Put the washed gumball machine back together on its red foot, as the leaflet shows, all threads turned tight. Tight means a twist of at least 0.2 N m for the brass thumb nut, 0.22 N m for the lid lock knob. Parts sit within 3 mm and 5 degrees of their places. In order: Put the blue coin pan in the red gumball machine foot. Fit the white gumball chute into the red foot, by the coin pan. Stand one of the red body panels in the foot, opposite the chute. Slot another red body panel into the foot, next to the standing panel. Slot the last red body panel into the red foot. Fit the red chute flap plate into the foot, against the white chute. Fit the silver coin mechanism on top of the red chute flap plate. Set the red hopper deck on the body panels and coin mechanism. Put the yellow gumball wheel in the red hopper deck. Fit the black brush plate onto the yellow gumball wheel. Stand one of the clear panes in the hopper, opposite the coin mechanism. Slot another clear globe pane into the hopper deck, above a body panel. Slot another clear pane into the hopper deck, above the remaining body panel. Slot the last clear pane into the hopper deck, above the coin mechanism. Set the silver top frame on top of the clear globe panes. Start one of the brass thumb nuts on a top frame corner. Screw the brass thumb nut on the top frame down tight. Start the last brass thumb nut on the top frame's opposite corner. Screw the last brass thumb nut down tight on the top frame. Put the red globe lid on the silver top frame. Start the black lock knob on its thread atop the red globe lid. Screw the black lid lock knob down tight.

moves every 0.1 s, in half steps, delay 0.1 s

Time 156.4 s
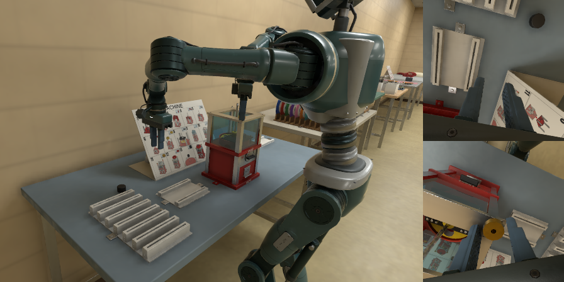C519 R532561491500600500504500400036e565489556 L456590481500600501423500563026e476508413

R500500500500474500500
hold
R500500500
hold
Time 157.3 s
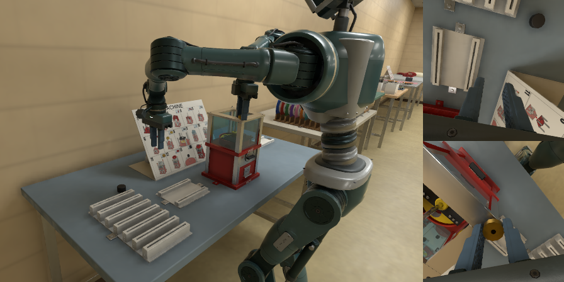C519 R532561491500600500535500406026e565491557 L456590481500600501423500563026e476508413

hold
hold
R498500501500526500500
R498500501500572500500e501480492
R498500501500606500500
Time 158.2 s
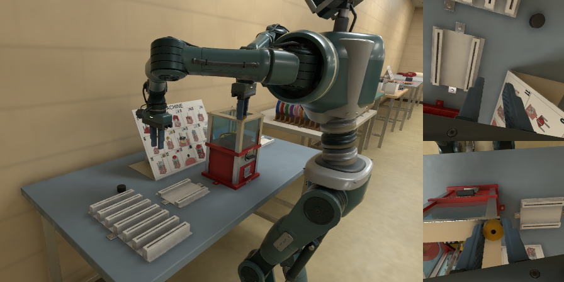C519 R532561491501600500441501419026e566487555 L456590481500600501423500563026e476508413

R500500500501620502500
R500500500500620500500
R499500498500620500500e504470486
R499500498500618500500
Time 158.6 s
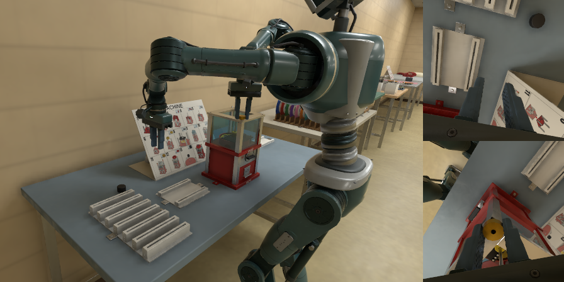C519 R532561491501600500400501495026e566482553 L456590481500600501423500563026e476508413

R499500498501618502500
R497500500501618502500
R497500500501620502500
R497500500500620503500e507464476
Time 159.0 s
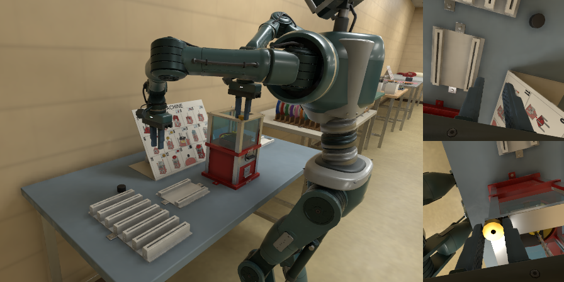C519 R532561491502600500431501573026e567475550 L456590481500600501423500563026e476508413

R497500500500618503500
R497500500501618502500
R497502500500618500500e508462465
R497502500501620502500
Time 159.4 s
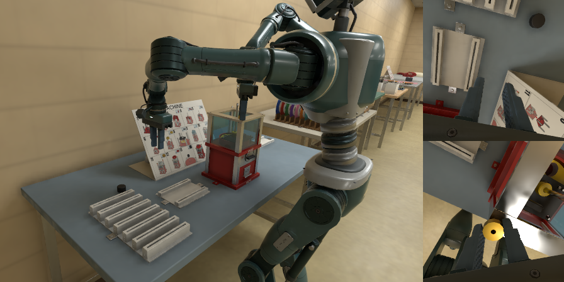C519 R532561491501600500512500599026e568468545 L456590481500600501423500563026e476508413

R497502500501620502500
R497502500500618500500
R497502500500618500500
R497502500501618502500
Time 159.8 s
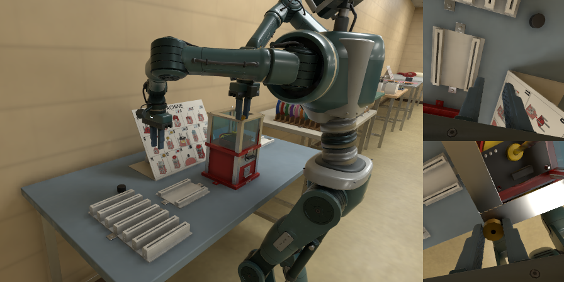C519 R532561491501600499584499555026e571460536 L456590481500600501423500563026e476508413

R499502498501618502500
R498502501500594500500
R500502500500548500500
hold
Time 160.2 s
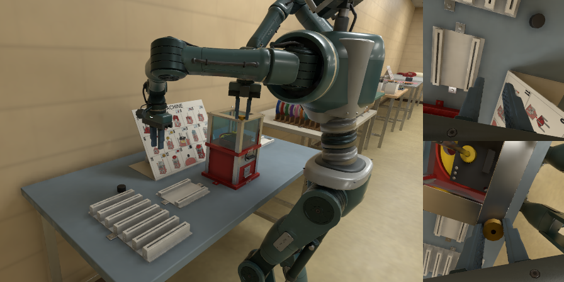C519 R532561491501600499599499484026e573454526 L456590481500600501423500563026e476508413

hold
R500502500500498500510
hold
hold
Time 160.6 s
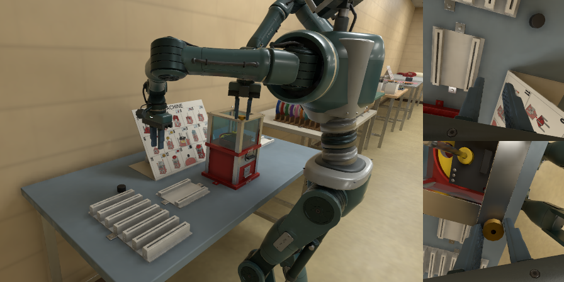C519 R532562491500600500598499482033e573454525 L456590481500600501423500563026e476508413

R500500500
R500500500500492500500
R500500500500452500500
R500498500500408500500
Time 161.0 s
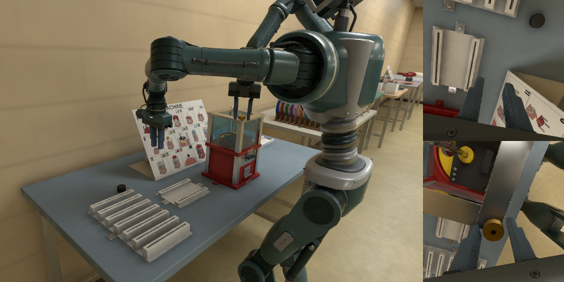C519 R532562491501600500599499489036e573454526 L456590481500600501423500563026e476508413

R500498500500386500500
R498500501500382500500
R500500500500380500500
R500500500500380500500
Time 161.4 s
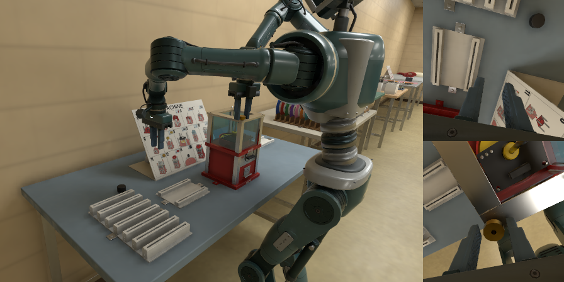C519 R532562491501600500576500566036e571460536 L456590481500600501423500563026e476508413

R500500500500382500500
R500500500500382500500
R498500501500382500500
R500502500500382500500
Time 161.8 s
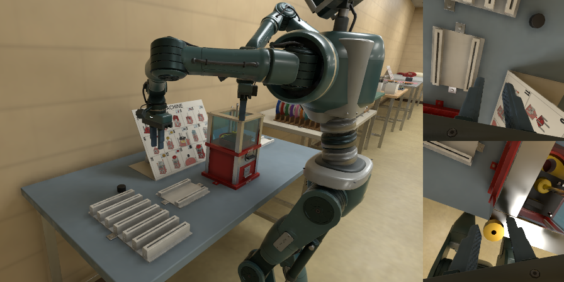C519 R532561491501600500498500600036e569468544 L456590481500600501423500563026e476508413

R500502500500380500500e494530521
R500500500500380500500
R500500500502382499500
R500500500500382500500
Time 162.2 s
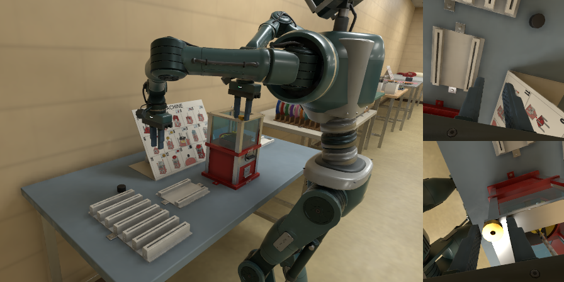C519 R532562491501600500422500562036e567475549 L456590481500600501423500563026e476508413

R500500500500380500500
R500500500500380500500e497524513
R500500500500382500500
R500500500502382499500
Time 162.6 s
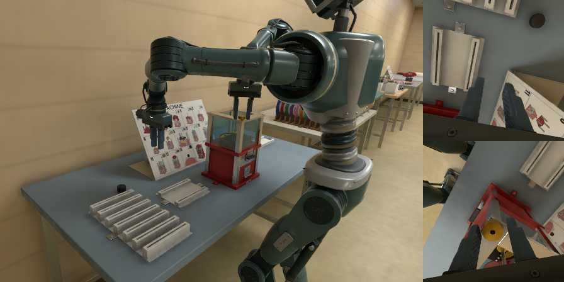C519 R532562491500600500402500480036e566481553 L456590481500600501423500563026e476508413

R500500500502380499500
R500500500500380500500e498520507
R500500500499382498500
R500500500500382500500
